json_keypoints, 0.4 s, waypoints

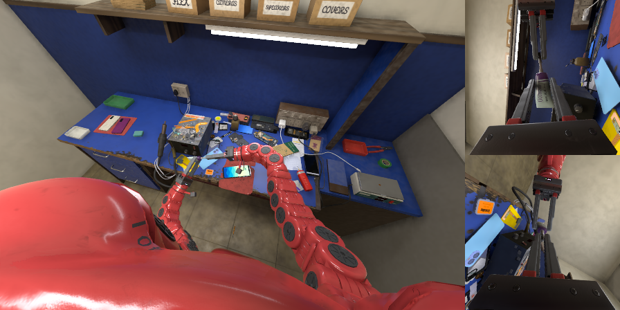R 554 260 170, -19 94 -27, -38 18 91, 6. L 535 323 148, 90 -23 37, 33 -22 -92, 31. Camera 154 22 805, 57 16 -81, 28 -96 0
{"right": {"points": [577.3, 146.6, 202.9, 559.4, 257.4, 158.4, 549.4, 262.3, 182.4]}, "left": {"points": [427.3, 350.6, 102.8, 543.4, 317.4, 124.3, 526.8, 328.3, 170.9]}}

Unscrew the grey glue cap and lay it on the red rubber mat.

{"right": {"points": [576.7, 145.9, 200.8, 563.6, 260.5, 166.4, 544.1, 257.5, 169.6]}, "left": {"points": [427.0, 351.7, 102.6, 542.6, 318.5, 125.5, 526.6, 329.0, 170.1]}}
